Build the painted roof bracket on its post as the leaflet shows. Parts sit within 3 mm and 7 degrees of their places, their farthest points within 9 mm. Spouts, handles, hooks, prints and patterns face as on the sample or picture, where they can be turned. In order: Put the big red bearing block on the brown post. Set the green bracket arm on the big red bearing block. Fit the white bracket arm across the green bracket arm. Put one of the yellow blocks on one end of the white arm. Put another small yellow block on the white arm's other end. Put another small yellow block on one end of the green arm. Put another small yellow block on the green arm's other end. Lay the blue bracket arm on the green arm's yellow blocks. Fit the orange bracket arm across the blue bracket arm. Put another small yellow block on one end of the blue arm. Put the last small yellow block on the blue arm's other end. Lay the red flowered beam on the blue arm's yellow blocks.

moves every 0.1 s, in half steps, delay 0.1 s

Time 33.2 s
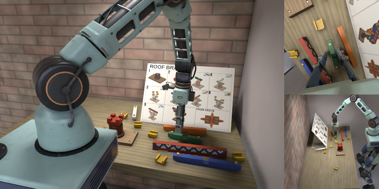C520 R542615457500600500536500593040e516482401

R498508501
R497518502
R497530502
R498538501
R500534503
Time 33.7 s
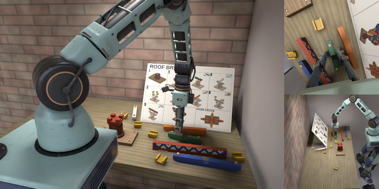C520 R542618457500600500536500593040e516484403

R500522503
R500510500
hold
hold
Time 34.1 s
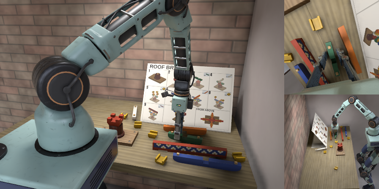C520 R542624457500600500536500593040e518488405

R500500500502500499472
hold
R500500500500500500500
hold
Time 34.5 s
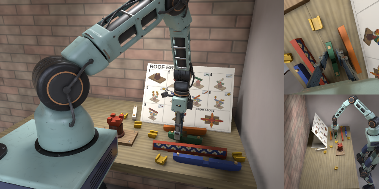C520 R542624457500600501536499593031e518487405

hold
hold
R500498500
R500490500
